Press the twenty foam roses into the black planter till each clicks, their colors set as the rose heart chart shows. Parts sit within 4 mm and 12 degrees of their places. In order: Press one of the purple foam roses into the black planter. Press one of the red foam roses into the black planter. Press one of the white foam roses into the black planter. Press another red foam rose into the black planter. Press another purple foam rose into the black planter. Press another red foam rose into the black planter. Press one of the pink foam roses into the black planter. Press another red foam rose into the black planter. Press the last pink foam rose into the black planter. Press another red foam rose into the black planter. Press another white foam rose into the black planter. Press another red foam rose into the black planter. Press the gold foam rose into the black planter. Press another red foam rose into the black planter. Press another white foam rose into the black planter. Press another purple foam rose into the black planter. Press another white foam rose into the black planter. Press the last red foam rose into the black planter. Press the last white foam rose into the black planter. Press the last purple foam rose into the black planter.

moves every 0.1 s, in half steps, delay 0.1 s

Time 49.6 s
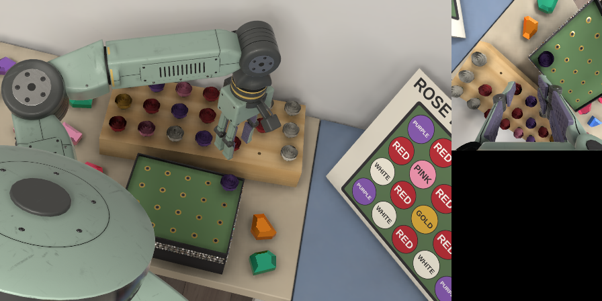C553 R546777468500600500420500440042e459730443

R505542551502496501500
R503540527
R501530510503498499500
R499516502
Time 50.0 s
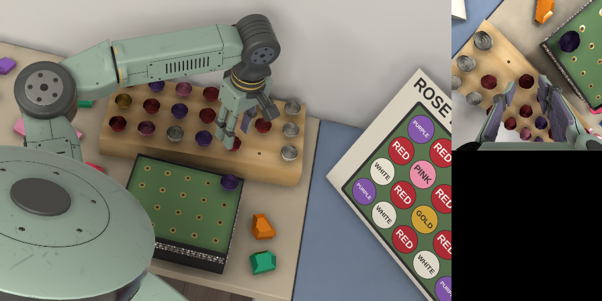C553 R547784477500600499422499438042e463734446

R500506500
hold
R500500500
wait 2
R500514500
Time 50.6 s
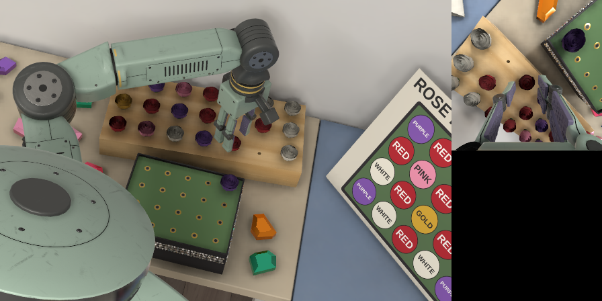C553 R547786477500600501422500437042e462735446

R501530498
R501534498
R500528500498500499481
R499516502
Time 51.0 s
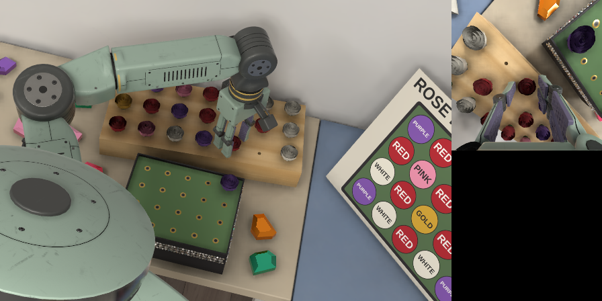C553 R547791477500600500422500437042e462737447

hold
R500502500
hold
hold
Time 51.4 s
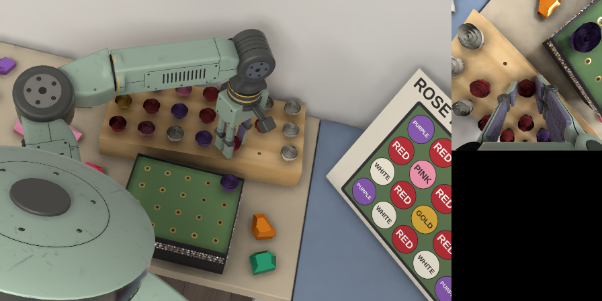C553 R547793477500600500422500437032e462738447

R500500500
R500496500
R500488500
R500464500
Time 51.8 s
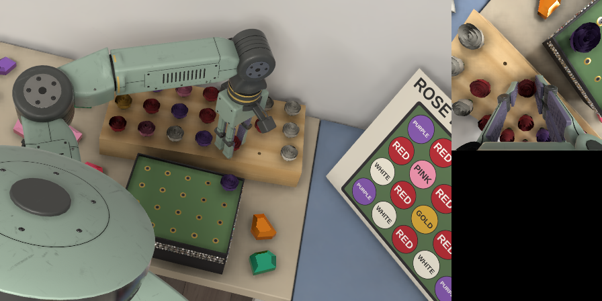C553 R547792477500600500422500437031e461738447

R499442497
R495430488
R489434475500504500500
R478448455499506502500
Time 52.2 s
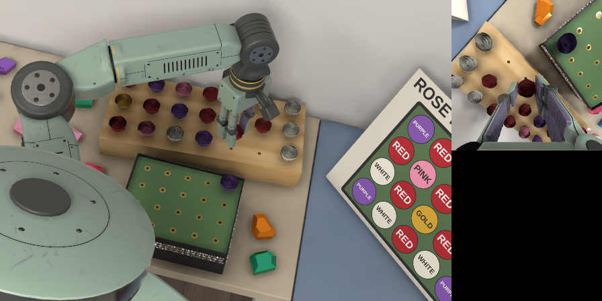C553 R546781476500600500422500437031e462733445

R469464438499506502500e462472473
R463482425499506502500
R463496421500506500500
R466512427498506499500
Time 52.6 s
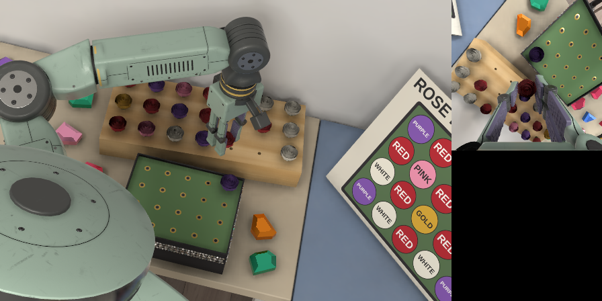C553 R540774462500600501419500441031e455728440

R471520442497504501500
R482526464497504501500
R493526484
hold
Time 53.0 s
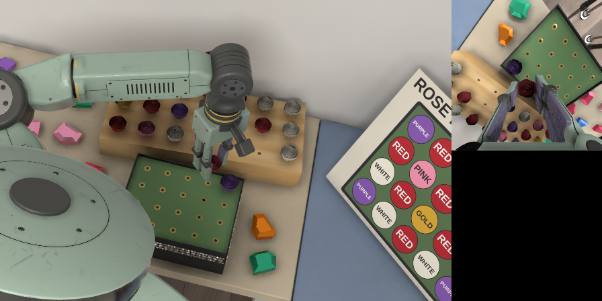C553 R535778452500600500417500444031e447729436

R500508500
hold
R500500500
hold
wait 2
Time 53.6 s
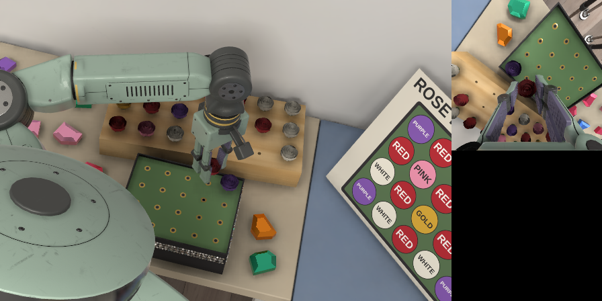C553 R535779452500600500417500444031e446730437

R499504502
R499510502
R499520502
R500526500
R500530500
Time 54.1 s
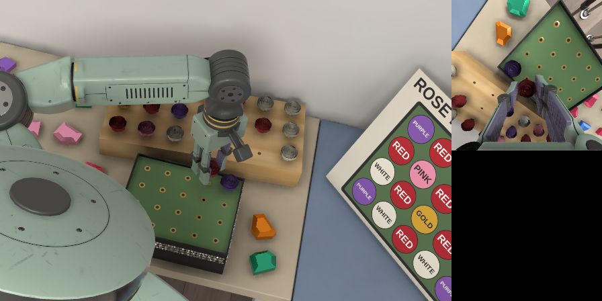C553 R535782452500600500417500444031e446731437

R500534500
R500530500
R500524500
R499512502
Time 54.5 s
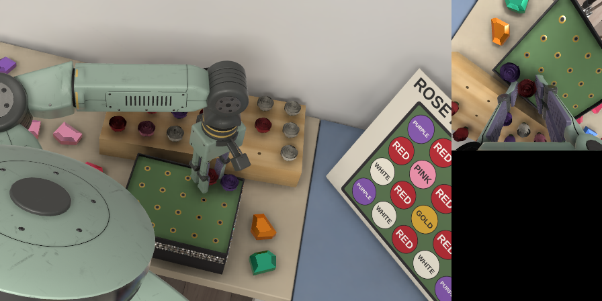C553 R535788452500600500417500444031e446734438

hold
hold
R499504502500500500514
R499502502500500500511
hold
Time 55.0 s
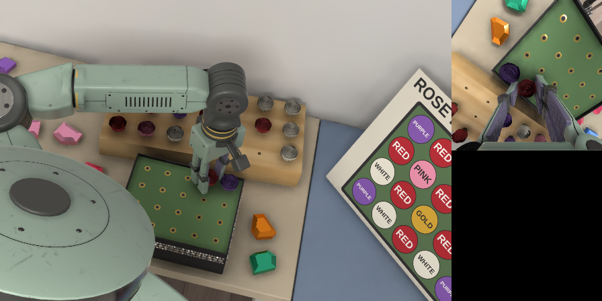C553 R535789452500600500417500444031e446734438

hold
R501498498
R501494498
R500476500
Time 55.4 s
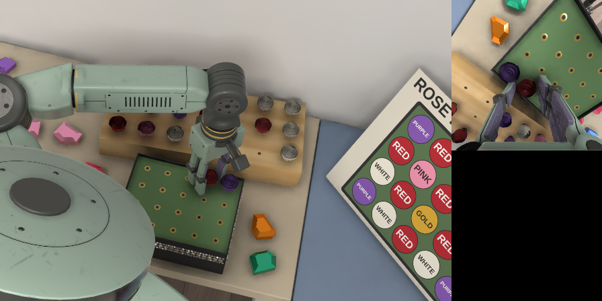C553 R535789453500600500417500444043e445734438

R501454503
R506438513
R515436525500498500500
R530452552500496500500
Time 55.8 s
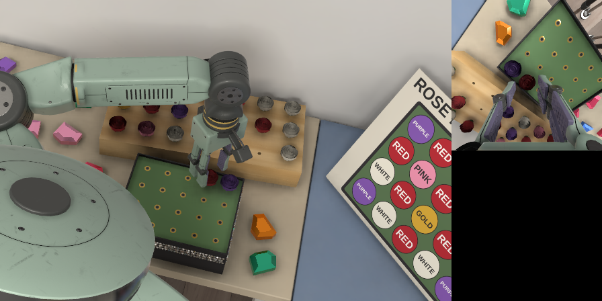C553 R535781453500600500417500444043e447731437

R544472576
R550492589499498502500
R552498593502496501500
R553502596
